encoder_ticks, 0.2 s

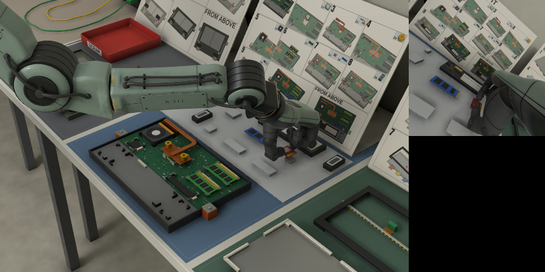R joints 15 33 59 25 -60 -42, 774 -96 22, 5 1 -100, 94 35 5, 9, tips 23 36 129, 24 74 131, 8 53 78, -13 50 70. Torso joints 679. Base. Camera 351 -1024 790, 21 79 -58, 96 -27 -3
2224,2422,2723,2333,1362,1569,9,23,36,129,24,74,131,8,53,78,-13,50,70,679,0,0,2048

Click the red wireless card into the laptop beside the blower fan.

2218,2365,2849,2316,1301,1606,0,23,41,126,25,67,128,8,54,76,-13,51,68,679,0,0,2048
